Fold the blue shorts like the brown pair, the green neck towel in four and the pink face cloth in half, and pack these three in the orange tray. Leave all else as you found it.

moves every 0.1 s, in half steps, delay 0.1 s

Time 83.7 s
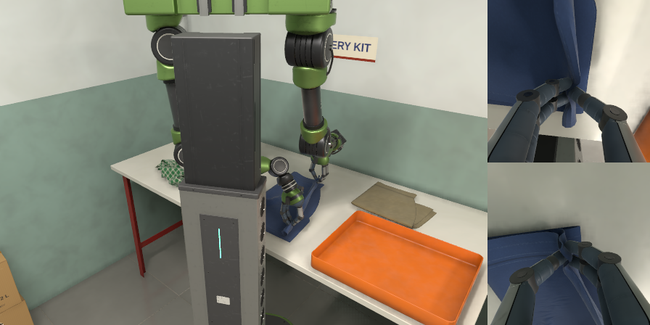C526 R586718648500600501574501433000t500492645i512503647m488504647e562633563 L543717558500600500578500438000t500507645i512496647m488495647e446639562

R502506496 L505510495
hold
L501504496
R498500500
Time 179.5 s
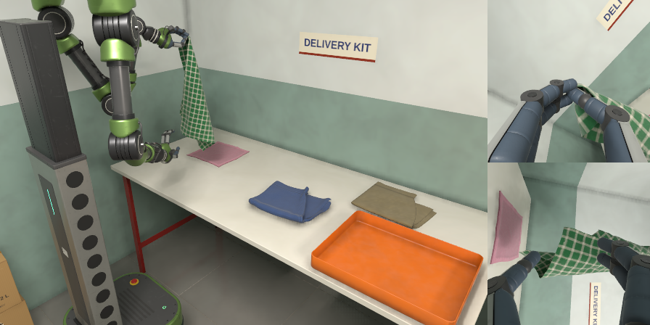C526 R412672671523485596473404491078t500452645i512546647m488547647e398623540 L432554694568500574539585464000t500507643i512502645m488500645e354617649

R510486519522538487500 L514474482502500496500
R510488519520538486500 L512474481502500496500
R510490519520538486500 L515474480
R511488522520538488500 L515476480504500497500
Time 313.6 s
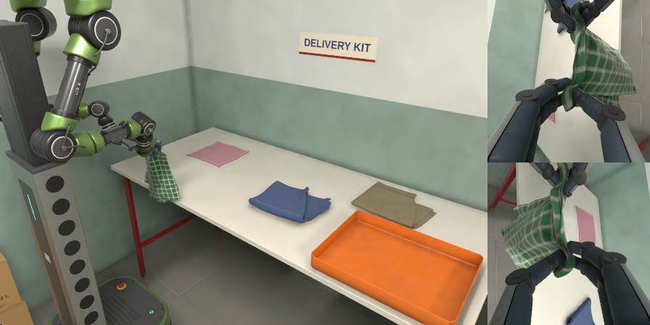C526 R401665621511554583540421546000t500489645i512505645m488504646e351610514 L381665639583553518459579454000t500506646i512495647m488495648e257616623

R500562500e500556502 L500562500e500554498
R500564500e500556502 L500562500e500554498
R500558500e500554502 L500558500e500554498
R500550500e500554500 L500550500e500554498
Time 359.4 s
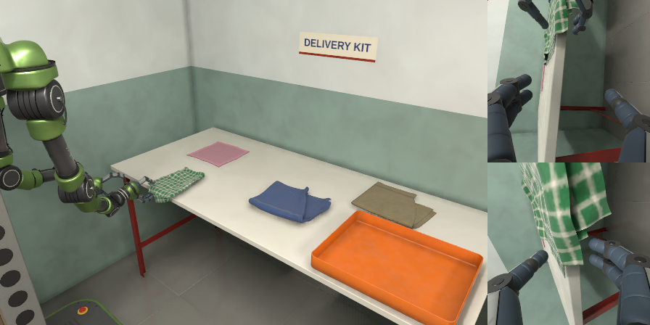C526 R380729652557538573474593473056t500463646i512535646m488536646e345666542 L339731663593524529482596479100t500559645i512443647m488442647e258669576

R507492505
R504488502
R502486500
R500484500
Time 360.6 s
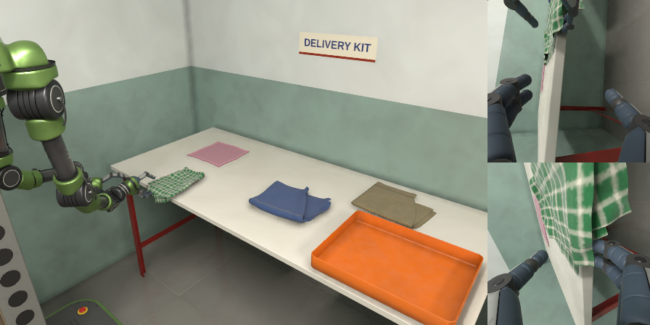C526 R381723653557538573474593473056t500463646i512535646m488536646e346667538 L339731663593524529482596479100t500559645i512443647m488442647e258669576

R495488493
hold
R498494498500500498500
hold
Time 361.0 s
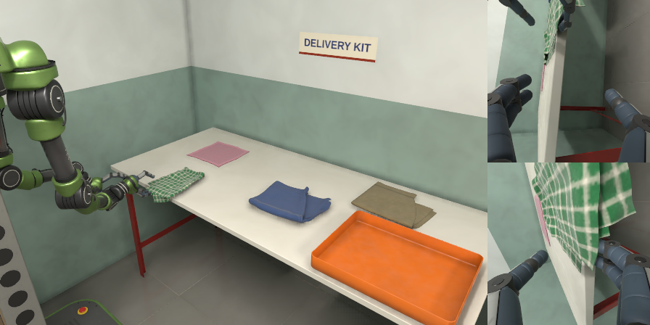C526 R380721652557538573474592472056t500463646i512535646m488536646e345668535 L339731663593524529482596479100t500559645i512443647m488442647e258669576

hold
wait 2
R498500498t500505500i500495500m500495500
R499502496
R499504496t500505500m500495500
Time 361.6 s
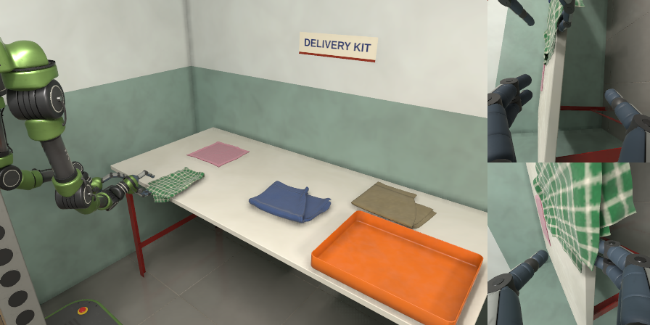C526 R381721652558537573474593472054t500464646i512535646m488535646e345668535 L339731663593524529482596479100t500559645i512443647m488442647e258669576

R499506496t500505500i500495500m500495500
R499506496t500505500i500495500m500495500
R497506496t500505500m500495500
R497504496t500505500i500495500m500495500
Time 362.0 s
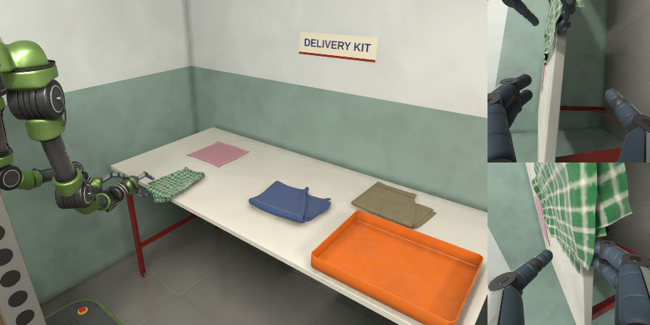C526 R380722652558537573475593473042t500470646i512529646m488529646e345668536 L339731663593524529482596479100t500559645i512443647m488442647e258669576

R499504496t500505500i500496500m500495500
R499506496t500505500i500496500m500495500
R499506496t500505500i500496500m500495500
R499506496t500505500i500496500m500495500
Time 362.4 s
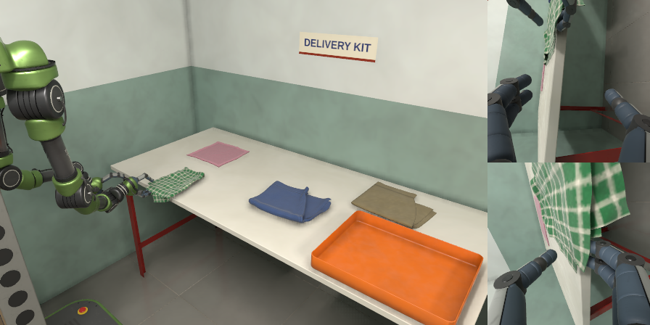C526 R380723651558537573475593473030t500476646i512524646m488523646e345668536 L339731663593524529482596479100t500559645i512443647m488442647e258669576

R499504496t500505500i500496500m500495500
R499504496t500505500i500496500m500495500
R497506496t500505500i500496500m500495500
R497506496t500505500i500496500m500495500
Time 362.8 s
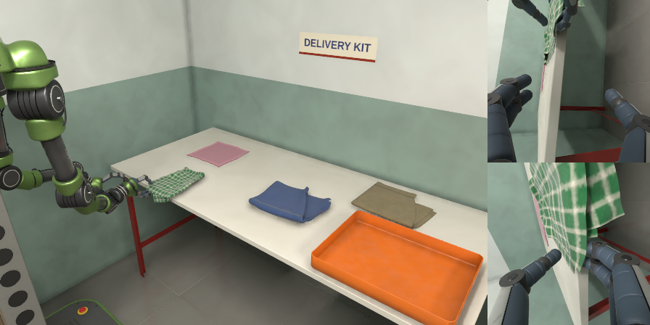C526 R380724651558537573474593473019t500482646i512519646m488517646e345668537 L339731663593524529482596479100t500559645i512443647m488442647e258669576

R497506496t500505500i500496500m500495500
R499504496t500505500i500496500m500495500
R499504496t500505500i500496500m500495500
Rt500505500i500496500m500495500
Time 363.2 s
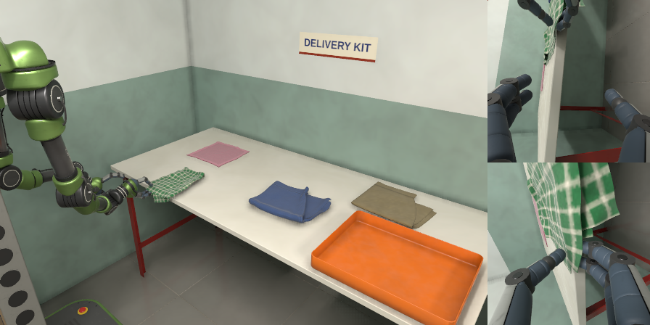C526 R379725651558537573474593472008t500488646i512515646m488512647e345667537 L339731663593524529482596479100t500559645i512443647m488442647e258669576

Rt500505500i500496500m500495500
Rt500505500i500496500m500495500
Rt500506500i500495500m500495500
Ri500495500m500494499
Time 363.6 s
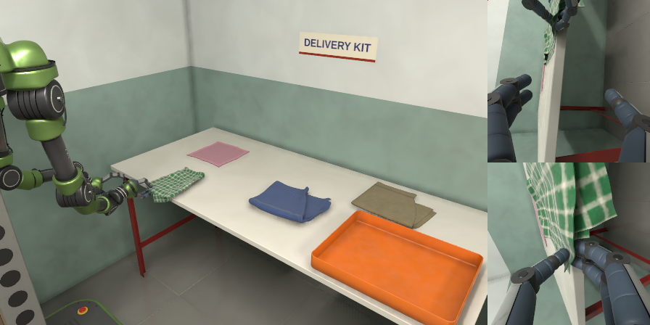C526 R379726650558537573475593473000t500493646i512511647m488507647e345667538 L339731663593524529482596479100t500559645i512443647m488442647e258669576

Rt500502499i500494500m500493499
Ri500493499
Ri500492499m500496498
Ri500492499
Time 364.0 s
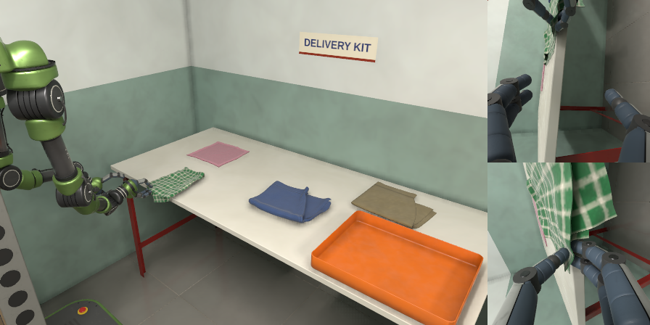C526 R379726650558537573474593473000t500492647i512508648m488506648e345667538 L339731663593524529482596479100t500559645i512443647m488442647e258669576

Rt500514493i500491495m500488494
Rt500524487i500484491m500481491
Rt500530481i500478487m500475487
hold
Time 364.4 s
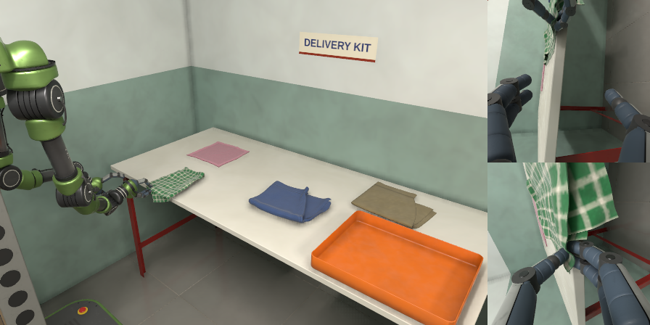C526 R379726650558537573474593473000t500493646i512506647m488505647e345667538 L339731663593524529482596479100t500559645i512443647m488442647e258669576

Rm500476487
Rt500527483i500479488
hold
hold
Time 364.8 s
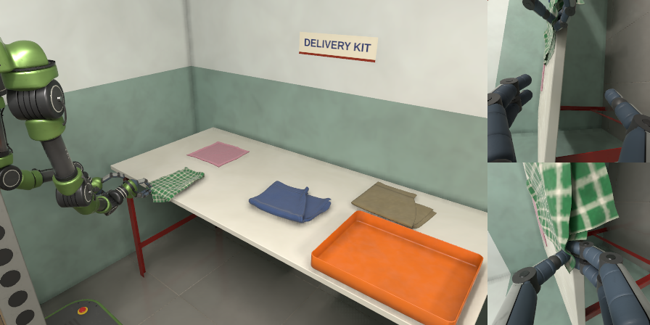C526 R379726650558537573474593473000t500495645i512505647m488504647e345667538 L339731663593524529482596479100t500559645i512443647m488442647e258669576

R502492498501502504500
R506484499505504509500
R512472500508506515500 L502498498
R518462500510508519500 L504498497
R524452499511510524500 L507498495502500498500
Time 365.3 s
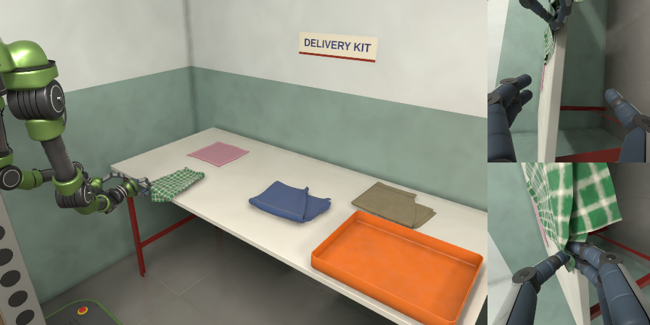C526 R380724650557538572470592475000t500495645i512505647m488504647e345668536 L339731663593524529482596479100t500559645i512443647m488442647e258669576

R526448499515512528500 L507500493
R529448498516512530500 L509500491
R529452498518514533500 L511500491
R529458496516516532500 L513498490502500498500
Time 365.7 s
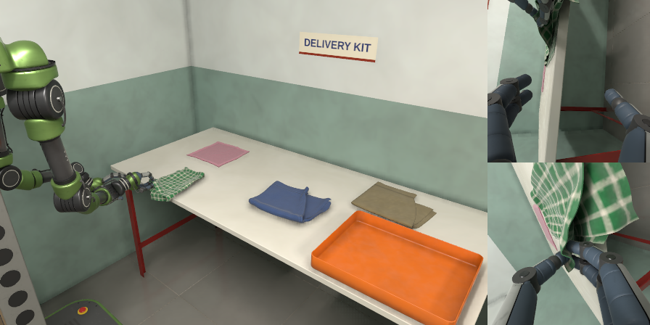C526 R384716651556542572455588484000t500495645i512505647m488504647e346669531 L340731662593523530482596480100t500559645i512443647m488442647e258669576

R529462496516516532500 L514498488
R529464494516516530500 L516498486502498498500
R529466492516516530500 L520500482502498498500
R530468490516518530500 L525500479
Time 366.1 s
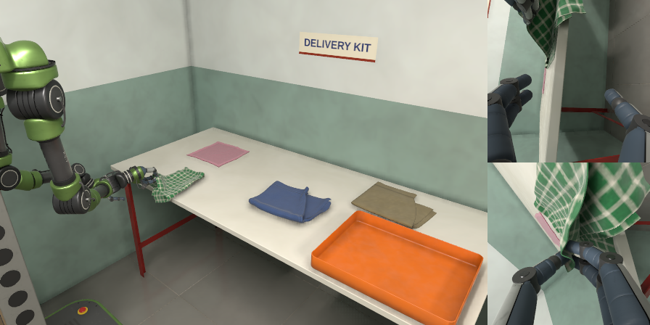C526 R389710650553546571438578497000t500495645i512505647m488504647e346669529 L343731660593522530483597481100t500559645i512443647m488442647e257669576

R530470490516518530500 L527500477502498498500
R530472490516518530500 L529500476502498498500
R530474488516518530500 L532500472504498499500
R530476488516518530500 L532500470
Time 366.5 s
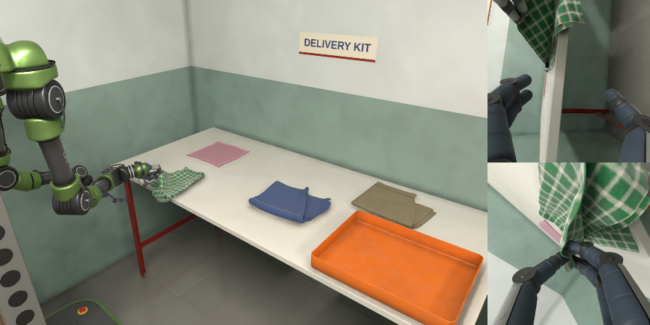C526 R394705649552548570425565510000t500495645i512505647m488504647e347669528 L347731657593521532484597482100t500559645i512443647m488442647e255668576

R530480488516516530500 L534500470502498498500
R530482488516516530500 L536500470502498498500
R530482488516518530500 L538500469
R528484489516518530500 L541500467502500498500
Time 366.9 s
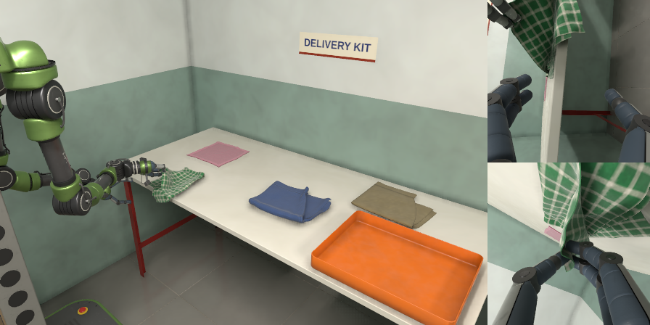C526 R400701647550551570416549524000t500495645i512505647m488504647e347669527 L353731652592520533485597483100t500559645i512443647m488442647e253668577

R528486489516518530500 L543500467502498498500
R526488489516518530500 L545500467504498497500
R526490487516518530500 L549500466504496499500
R526490487516520530500 L553500464
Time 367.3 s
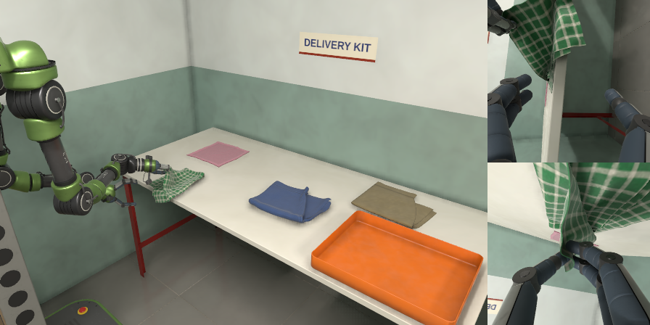C526 R405699645548553570412531536000t500496645i512505647m488504647e348669528 L360732647592518535486598485100t500559645i512443647m488442647e252669579

R526492487517520528500 L557500463502496498500
R526492489517518528500 L561500463
R524494489517518528500 L561500463502496498500
R522492489515516526500 L557498465
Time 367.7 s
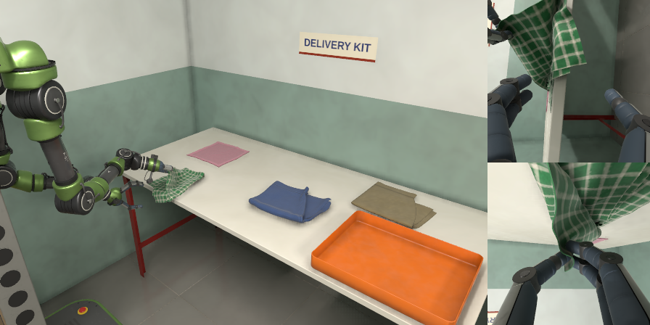C526 R409698644546555570413511548000t500496645i512505646m488504647e349669529 L370732641591517537488598486100t500559645i512443647m488442647e253669584

R517494490511514522500 L548500468
R513496492508510515500 L538498475
R509498495507508511500 L529500481502498500500
R504498497505504507500
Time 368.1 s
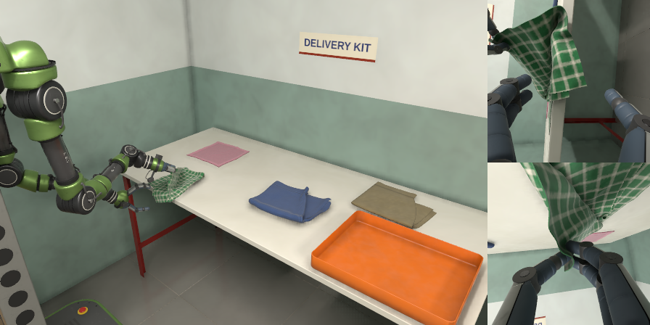C526 R412697642544556570417496556000t500496645i512505646m488503647e350669530 L379732636591516538488598486100t500559645i512443647m488442647e258670587

hold
L500498498
hold
hold
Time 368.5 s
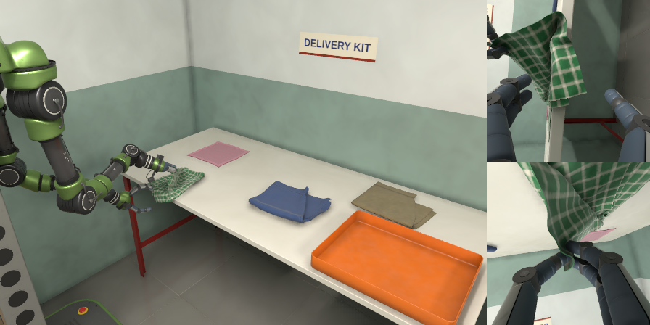C526 R413697642544555571418492557000t500496645i512505646m488503647e350669530 L381732635591516539488598487100t500559645i512443647m488442647e259670588

hold
hold
L498500500
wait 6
L502498500
L506498503
L509498505
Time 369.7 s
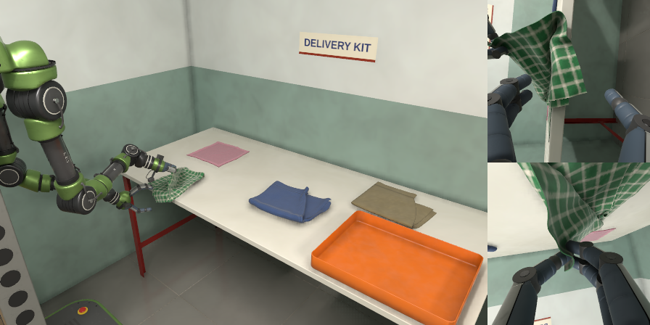C526 R413697642544555571418492557000t500496645i512505646m488503647e350669530 L381732635591516539488598487100t500559645i512443647m488442647e259670588

L511498505
L511498505
L513498506
L513498506
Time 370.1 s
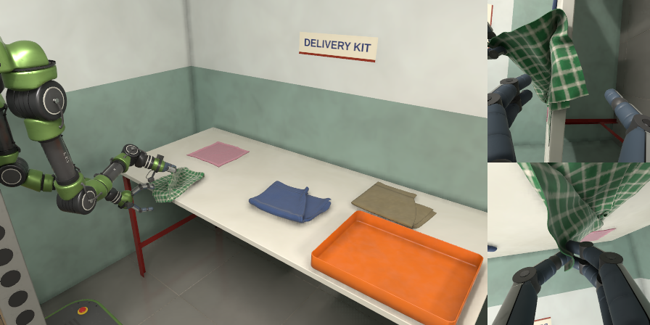C526 R413697642544555571418492557000t500496645i512505646m488503647e350669530 L383732637591516539488598487100t500559645i512443647m488442647e261670589

L513498506
L512498504
L512496504
L511496505
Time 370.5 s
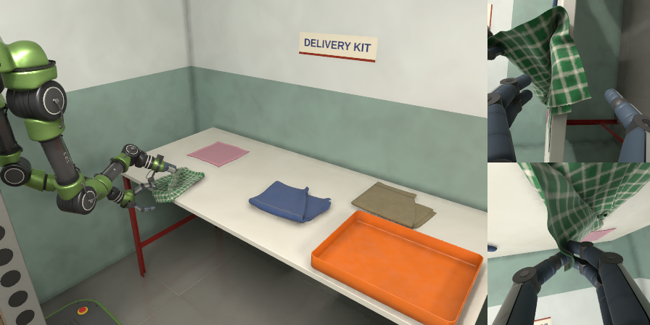C526 R413697642544555571418492557000t500496645i512505646m488503647e350669530 L385732638591516539488598487100t500559645i512443647m488442647e263670590

L511496505
L511496505
L511496505
L511496505
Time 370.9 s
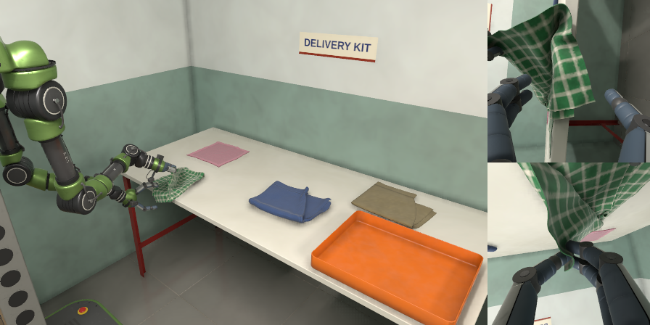C526 R413697642544555571418492557000t500496645i512505646m488503647e350669530 L388731639591516539488598487100t500559645i512443647m488442647e265670590

L511496505
L511496505
L511496507
L509496507
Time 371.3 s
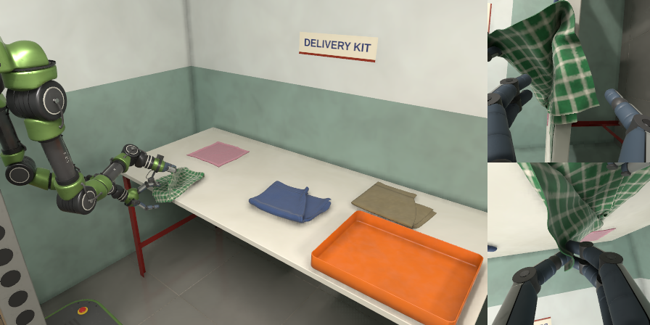C526 R413697642544555571418492557000t500496645i512505646m488503647e350669530 L390731640591516539488598487100t500559645i512443647m488442647e267670591

L509494505
L509492505
L509490505
L509488505
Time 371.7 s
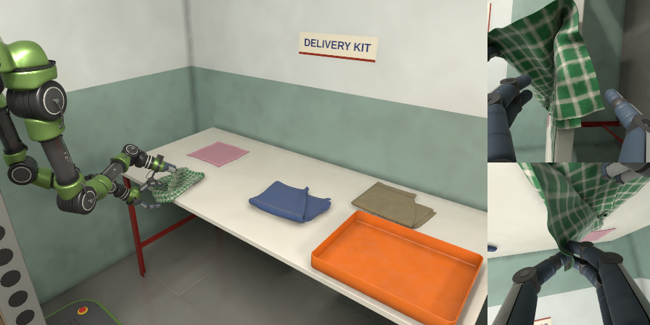C526 R413697642544555571418492557000t500496645i512505646m488503647e350669530 L392730641591516539488598487100t500559645i512443647m488442647e269670592

L506486503
L502486500
L500484498
L500484498
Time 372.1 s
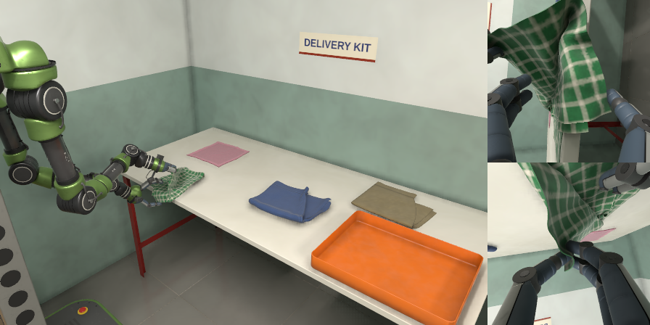C526 R413697642544555571418492557000t500496645i512505646m488503647e350669530 L393728642591516539488598487100t500559645i512443647m488442647e270670592

L500484498
L498484498
L498484498
L498484498
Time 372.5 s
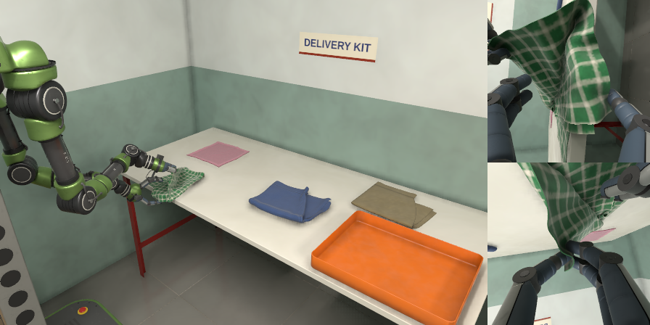C526 R413697642544555571418492557000t500496645i512505646m488503647e350669530 L393726642591516539488598487100t500559645i512443647m488442647e269670592

L499484496
L495486493
L493488491
L491490491
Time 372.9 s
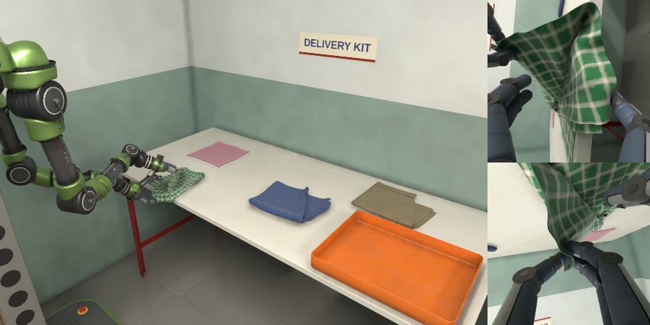C526 R413697642544555571418492557000t500496645i512505646m488503647e350669530 L392723641591516539488598487100t500559645i512443647m488442647e268670591

L493488491
L491488491
L493488491
L491488491
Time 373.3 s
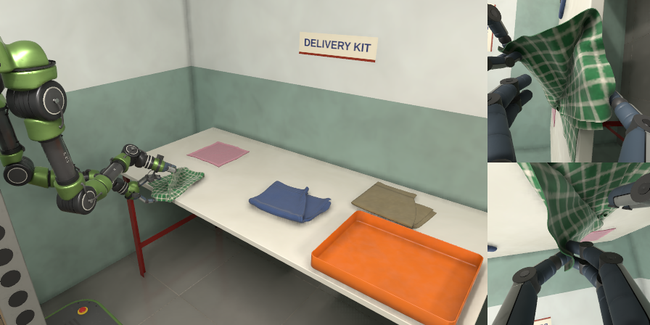C526 R413697642544555571418492557000t500496645i512505646m488503647e350669530 L391722640591516539488598487100t500559645i512443647m488442647e266670591

L491490491
L491490491
L493488493
L493486493
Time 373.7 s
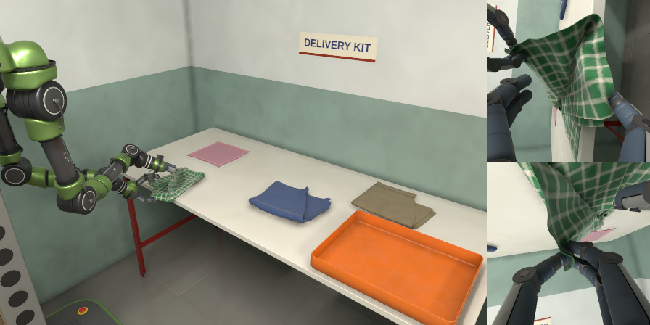C526 R413697642544555571418492557000t500496645i512505646m488503647e350669530 L390720639591516539488598487100t500559645i512443647m488442647e264670590

L495484493
L493486493
L493488493
L495486495
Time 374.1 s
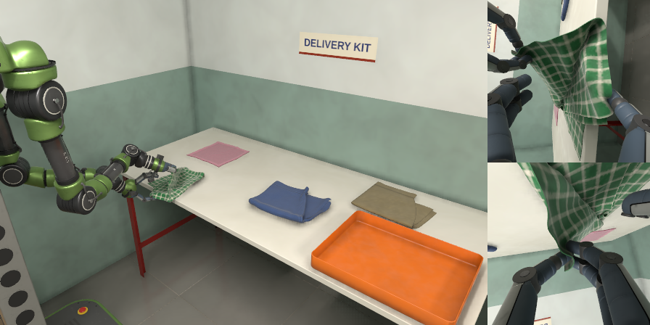C526 R413697642544555571418492557000t500496645i512505646m488503647e350669530 L389718638591516539488598487100t500559645i512443647m488442647e262670589

L495486495
L497486496
L497486496
L497490496
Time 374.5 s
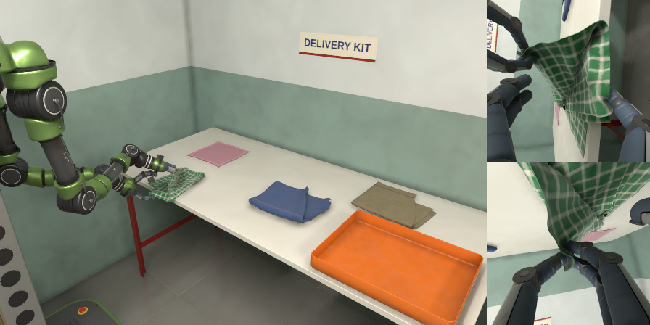C526 R413697642544555571418492557000t500496645i512505646m488503647e350669530 L388716637591516539488598487100t500559645i512443647m488442647e261670589

hold
hold
hold
L500500498t500495500i500505500m500505500
L500504498
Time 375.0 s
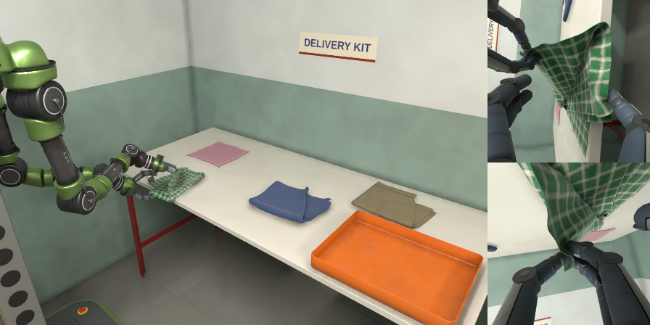C526 R413697642544555571418492557000t500496645i512505646m488503647e350669530 L388715637591516539488598487099t500559645i512443647m488442647e260670588

L498506498t500495500i500505500m500505500
L498506500t500495500i500505500m500505500
L498506500t500495500i500505500m500505500
L498508500t500495500i500505500m500505500
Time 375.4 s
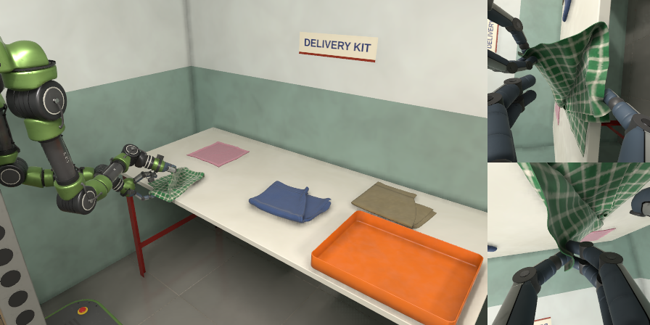C526 R413697642544555571418492557000t500496645i512505646m488503647e350669530 L388716637591516539488598487087t500553645i512449647m488449647e260670588

L498508498t500495500i500505500m500505500
L498508498t500495500i500505500m500505500
L498506498t500495500i500505500m500505500
L498506498t500495500i500505500m500505500
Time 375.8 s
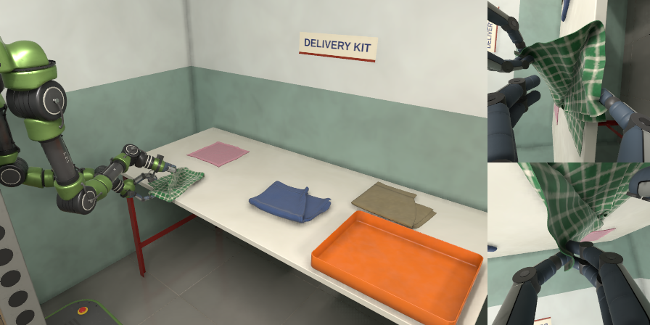C526 R413697642544555571418492557000t500496645i512505646m488503647e350669530 L388718637591516539488598487075t500547645i512455646m488454647e261670589

L498506498t500495500i500505500m500505500
L498506498t500495500i500505500m500505500
L498508498t500495500i500505500m500505500
L498508498t500495500i500505500m500505500
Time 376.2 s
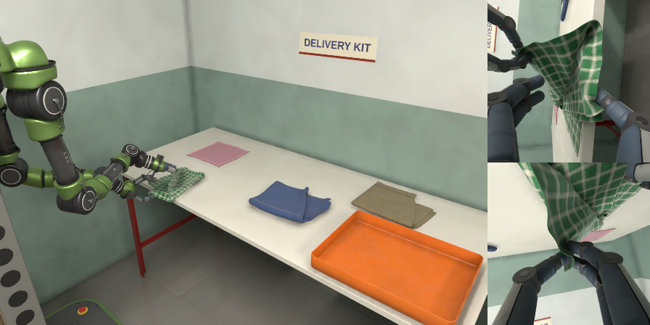C526 R413697642544555571418492557000t500496645i512505646m488503647e350669530 L388719637591516539488598487064t500541645i512460647m488460647e261670589

L498506498t500495500i500505500m500505500
L498506500t500495500i500505500m500505500
L498506500t500495500i500505500m500505500
L498508500t500495500i500505500m500505500
